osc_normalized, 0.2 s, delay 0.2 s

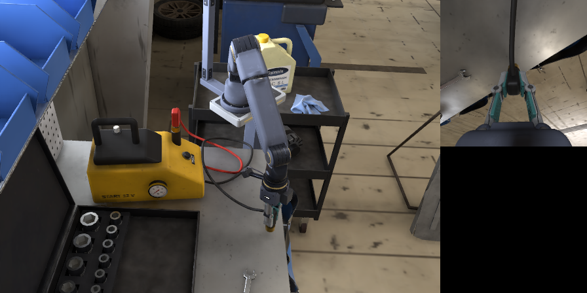R 398 416 956, -1 6 -100, -99 -16 0, 21. Camera 1064 846 1890, -54 -52 -66, -72 69 4

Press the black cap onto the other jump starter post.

[0.058, -0.215, 0.162, -0.009, 0.005, -0.106, 0.77]
